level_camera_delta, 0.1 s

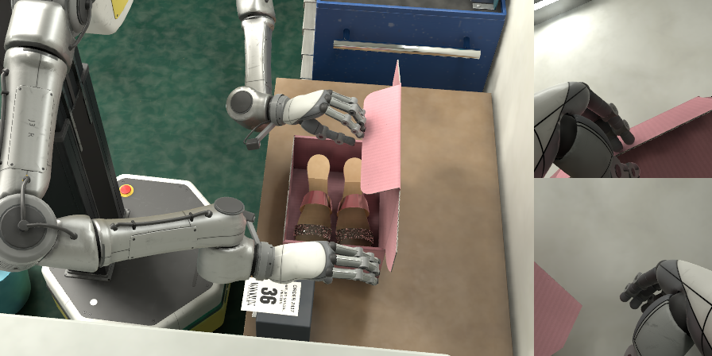R 140 1244 703, 70 71 8, 70 -68 -20, 91, tips 10 -2 134, 25 105 135, 6 104 135, -11 105 131. L 169 1255 1019, 85 40 -34, -41 91 4, 21, tips 15 -32 134, 25 -69 135, 6 -69 134, -11 -70 130. Base. Camera 2315, 0 81 59, 100 0 0

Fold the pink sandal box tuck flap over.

R499500501500500500501t500500500i500500500m500500500r500500500 L469490507501500508510t499506500i500493500m500493500r500494502 B500500500
